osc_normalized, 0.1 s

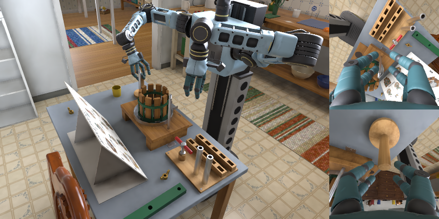R 343 -224 120, -25 44 -86, -87 -50 0, 42, tips 19 -29 131, 19 29 131, -19 29 131, -19 -29 131. L 401 251 290, 0 0 -100, 81 58 0, 22, tips 19 19 131, 19 -19 131, -19 -19 131, -19 18 131. Base. Camera 908 786 734, -47 -66 -59, -83 56 4

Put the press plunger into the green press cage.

[0.000, 0.000, 0.000, 0.000, 0.000, 0.000, 0.28, 0.000, 0.019, 0.000, 0.000, -0.018, 0.000, 0.000, -0.019, 0.000, 0.000, 0.022, 0.000, 0.000, 0.000, 0.000, 0.000, 0.000, 0.000, 0.60, 0.000, 0.000, 0.000, 0.000, 0.000, 0.000, 0.000, 0.000, 0.000, 0.000, 0.000, 0.000, 0.000, 0.000, 0.000]
